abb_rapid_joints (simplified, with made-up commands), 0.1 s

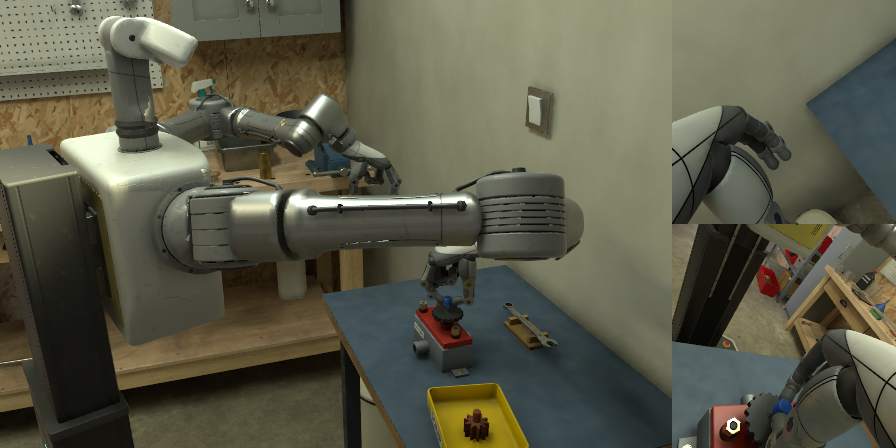R joints 81 73 -97 96 -39 71 73, 496 -242 113, -4 5 -100, -60 80 7, 3, tips 17 36 121, 19 63 124, 7 49 68, -11 47 60. L joints 71 61 -65 130 55 -75 69, 605 128 181, 0 0 -100, -95 31 0, 67, tips 12 -9 134, 26 -92 136, 7 -92 136, -11 -44 71. Torso joints 704. Base. Camera -232 -1016 692, 50 78 -37, 83 -55 -4
T_ROB_R: MoveAbsJ [80.9,72.9,-97.4,95.7,-39.1,71.3,72.7], v10, fine, tool0;
T_ROB_R: g_MoveTo 3.4;
T_ROB_R: Set_thumb [17.4,36.5,121.5];
T_ROB_R: Set_index [18.7,63.1,123.6];
T_ROB_R: Set_middle [6.9,49.0,67.5];
T_ROB_R: Set_ring [-10.7,46.7,60.4];
T_ROB_L: MoveAbsJ [70.8,61.1,-64.7,129.6,54.5,-75.2,68.9], v10, fine, tool0;
T_ROB_L: g_MoveTo 66.8;
T_ROB_L: Set_thumb [11.8,-9.2,134.2];
T_ROB_L: Set_index [25.8,-92.4,135.6];
T_ROB_L: Set_middle [6.6,-92.2,135.8];
T_ROB_L: Set_ring [-10.8,-43.7,71.0];
Set_torso [704.1];
Set_base [0.0,0.0,0.0];

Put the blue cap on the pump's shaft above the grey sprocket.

T_ROB_R: MoveAbsJ [80.0,72.5,-97.5,95.5,-39.5,70.6,72.2], v60, fine, tool0;
T_ROB_R: g_MoveTo 0.0;
T_ROB_R: Set_thumb [16.4,43.5,119.5];
T_ROB_R: Set_index [20.0,56.3,119.7];
T_ROB_R: Set_middle [6.9,48.1,68.2];
T_ROB_R: Set_ring [-10.7,46.8,60.4];
T_ROB_L: g_MoveTo 67.1;
T_ROB_L: Set_thumb [12.3,-9.4,134.3];
T_ROB_L: Set_index [25.8,-92.5,135.6];
T_ROB_L: Set_middle [6.6,-92.4,135.8];
T_ROB_L: Set_ring [-10.9,-44.0,70.3];
Set_base [0.1,0.1,0.0];
